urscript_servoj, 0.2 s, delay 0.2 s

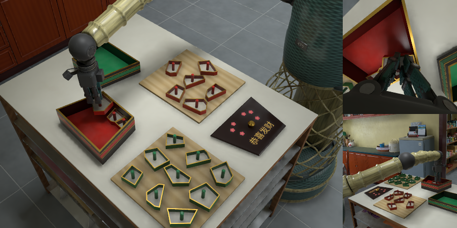R joints 107 19 53 48 -56 -80 57, 1011 -223 107, -1 0 -100, -59 -81 1, 11. Torso joints 567. Base. Camera 1271 717 1049, -36 -57 -74, -84 54 0
servoj([1.8750, 0.3252, 0.9216, 0.8328, -0.9803, -1.3975, 0.9886])
rq_move(231)
set_torso([0.567])
set_base([0.000, 0.000, 0.0000])

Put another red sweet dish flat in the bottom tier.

servoj([1.8655, 0.3270, 0.9140, 0.8384, -0.9789, -1.3796, 0.9895])
rq_move(255)
